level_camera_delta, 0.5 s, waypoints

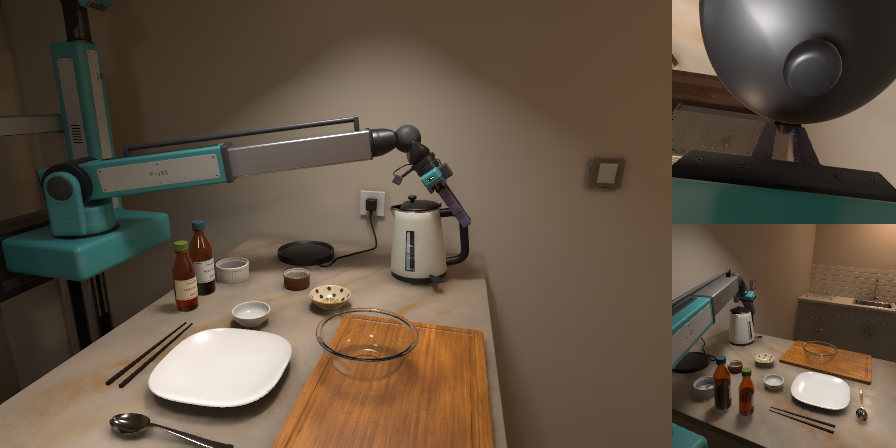R 347 317 1118, 59 79 -17, 27 0 96, 24. Camera 488, 0 28 96, 100 0 0

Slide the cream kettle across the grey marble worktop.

R448495418500562500476
